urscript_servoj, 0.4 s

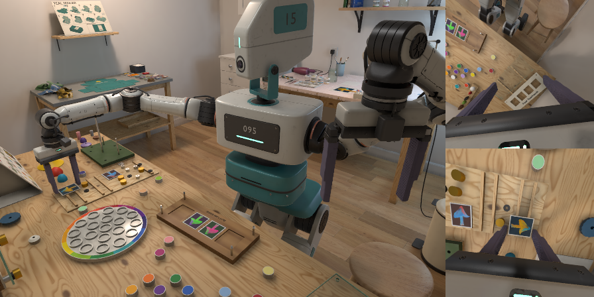R joints 110 63 -115 57 -79 89 -91, 494 -570 28, 0 0 -100, 99 -12 0, 69. L joints 159 54 -129 83 -56 115 -121, 383 394 298, 0 -1 -100, -59 81 -1, 128. Torso joints 196. Base. Camera 907 479 617, -71 -55 -43, -60 80 -3
servoj([1.9236, 1.0990, -2.0090, 0.9942, -1.3719, 1.5585, -1.5873]) # right
rq_move(118) # right
servoj([2.7797, 0.9424, -2.2578, 1.4407, -0.9768, 2.0120, -2.1143]) # left
rq_move(0) # left
set_torso([0.196])
set_base([0.000, 0.000, 0.0000])

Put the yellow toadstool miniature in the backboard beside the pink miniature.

servoj([1.9232, 1.0991, -2.0086, 0.9941, -1.3721, 1.5584, -1.5854]) # right
rq_move(148) # right
set_base([0.000, 0.000, 0.0001])
